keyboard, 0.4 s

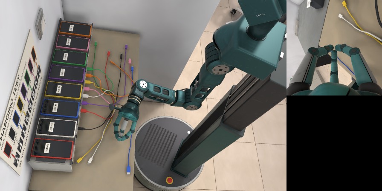R 92 1154 413, -27 57 -77, 20 82 54, 6, tips 0 -11 153, 10 6 152, -10 6 152. Base. Camera 1228, 15 87 47, 99 -17 0

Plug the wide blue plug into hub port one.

> d39 f24 s56 k2 q20 j1
